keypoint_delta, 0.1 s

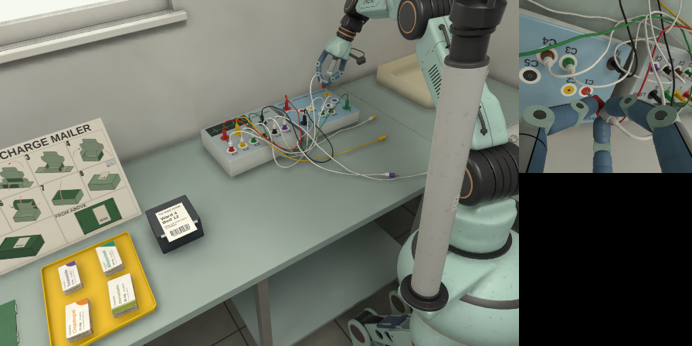R 186 590 1153, -41 90 -13, -86 -43 -26, 11, tips 0 -17 146, 11 2 145, -12 2 144. Base. Camera 785, -4 65 76, 100 6 0

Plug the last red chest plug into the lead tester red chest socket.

R478532538450474484472477491t500499501i486499494m513500494 B500500500
